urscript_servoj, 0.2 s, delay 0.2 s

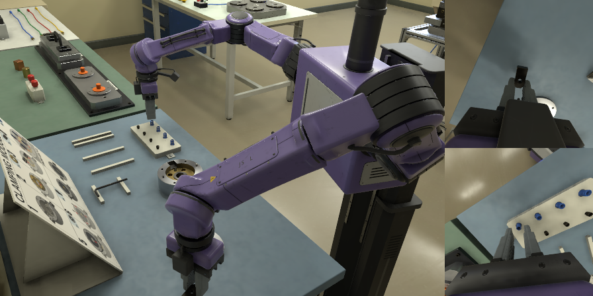R joints 116 69 58 91 -51 -99 49, 513 -429 62, 0 0 -100, 0 100 0, 24. L joints 142 31 15 103 -29 -60 84, 502 286 50, 0 0 -100, 68 -74 0, 19. Torso joints 705. Base. Camera 593 786 680, -22 -82 -53, -97 25 2
servoj([2.0214, 1.2122, 1.0114, 1.5943, -0.8896, -1.7243, 0.8554]) # right
rq_move(191) # right
servoj([2.4812, 0.5349, 0.2676, 1.8051, -0.5019, -1.0415, 1.4731]) # left
rq_move(202) # left
set_torso([0.705])
set_base([0.000, 0.000, 0.0000])

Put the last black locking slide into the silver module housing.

servoj([2.0218, 1.2135, 1.0112, 1.5970, -0.8914, -1.7236, 0.8567]) # right
servoj([2.3882, 0.4119, 0.5645, 1.8159, -0.5291, -1.1370, 1.1720]) # left
rq_move(254) # left
